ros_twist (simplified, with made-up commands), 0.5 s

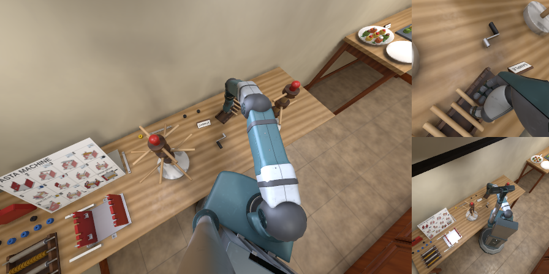R 631 316 906, 58 -17 -80, -77 23 -60, 17, tips 16 31 124, 24 62 125, 6 63 125. Base. Camera -5 201 1737, 38 19 -90, 45 -89 0

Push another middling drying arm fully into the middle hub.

twist: {linear: {x: 0.009, y: -0.005, z: -0.059}, angular: {x: 0.00, y: 0.00, z: 0.00}}
gripper: {position: 0.016}
thumb: {thumb_x: 0.000, thumb_y: 0.000, thumb_z: 0.000}
index: {index_x: 0.000, index_y: 0.000, index_z: 0.000}
middle: {middle_x: 0.000, middle_y: 0.000, middle_z: 0.000}
cmd_vel: {linear: {x: 0.000, y: 0.000}, angular: {z: 0.000}}
